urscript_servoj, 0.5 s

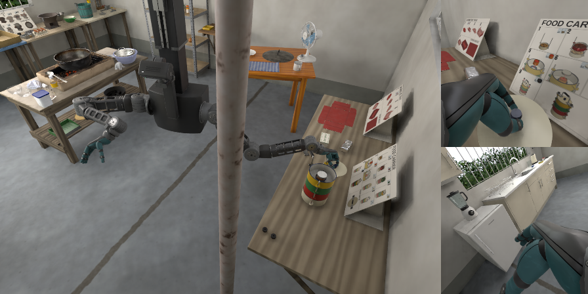R joints 97 69 -90 140 -141 103 -11, 504 -286 297, 81 17 -55, 13 -98 -12, 96, tips 15 -12 123, 21 106 124, 4 106 125, -13 107 122. L joints 3 38 99 72 -9 -55 49, 0 986 84, 38 49 -78, 73 -68 -7, 7, tips 15 -31 124, 15 -63 125, 6 -44 64, -10 -41 57. Torso joints 254. Base. Camera 1248 593 1219, -72 -19 -66, -25 97 -1
servoj([1.7010, 1.2046, -1.5670, 2.4508, -2.4670, 1.7956, -0.1925]) # right
rq_move(0) # right
set_thumb([0.015, -0.012, 0.123]) # right
set_index([0.021, 0.106, 0.124]) # right
set_middle([0.004, 0.106, 0.125]) # right
set_ring([-0.013, 0.107, 0.122]) # right
servoj([0.0539, 0.6710, 1.7238, 1.2548, -0.1509, -0.9617, 0.8582]) # left
rq_move(236) # left
set_thumb([0.015, -0.031, 0.124]) # left
set_index([0.015, -0.063, 0.125]) # left
set_middle([0.006, -0.044, 0.064]) # left
set_ring([-0.010, -0.041, 0.057]) # left
set_torso([0.254])
set_base([0.000, 0.000, 0.0000])

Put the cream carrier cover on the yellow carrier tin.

servoj([1.7019, 1.2037, -1.5660, 2.4506, -2.4652, 1.7968, -0.1927]) # right
servoj([0.0416, 0.8016, 1.7013, 1.4168, -0.0094, -1.2695, 0.7055]) # left
rq_move(255) # left
set_thumb([0.016, -0.049, 0.119]) # left
set_index([0.018, -0.045, 0.120]) # left
set_middle([0.006, -0.045, 0.063]) # left
set_ring([-0.010, -0.043, 0.056]) # left
set_base([0.000, 0.000, -0.0001])
